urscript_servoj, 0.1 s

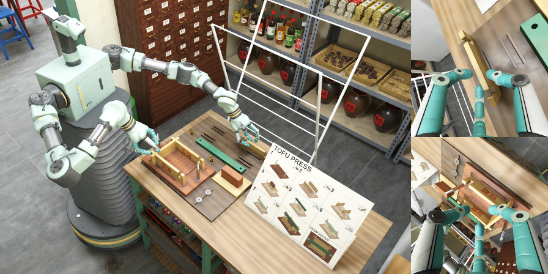R joints 81 37 -64 127 -146 112 63, 489 -89 204, 44 28 -85, -88 32 -35, 40, tips 0 -28 147, 24 14 146, -24 14 147. L joints 78 26 -76 51 -138 68 -99, 783 270 79, 58 0 -82, -25 -95 -17, 31, tips 0 23 146, 20 -12 146, -20 -11 146. Torso joints 347. Base. Camera 1169 -867 1243, -35 63 -69, 87 49 1
servoj([1.4135, 0.6443, -1.1179, 2.2102, -2.5484, 1.9519, 1.0950]) # right
rq_move(183) # right
set_thumb([0.000, -0.028, 0.147]) # right
set_index([0.024, 0.014, 0.146]) # right
set_middle([-0.024, 0.014, 0.147]) # right
servoj([1.3700, 0.4621, -1.3229, 0.8934, -2.4090, 1.1924, -1.7225]) # left
rq_move(200) # left
set_thumb([0.000, 0.023, 0.146]) # left
set_index([0.020, -0.012, 0.146]) # left
set_middle([-0.020, -0.011, 0.146]) # left
set_torso([0.347])
set_base([0.000, 0.000, 0.0000])

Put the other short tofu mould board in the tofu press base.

servoj([1.4152, 0.6434, -1.1184, 2.2110, -2.5489, 1.9536, 1.0958]) # right
servoj([1.3542, 0.3984, -1.3047, 0.7516, -2.3758, 1.1274, -1.7823]) # left
rq_move(207) # left
set_thumb([0.000, 0.021, 0.147]) # left
set_index([0.018, -0.011, 0.147]) # left
set_middle([-0.018, -0.010, 0.146]) # left
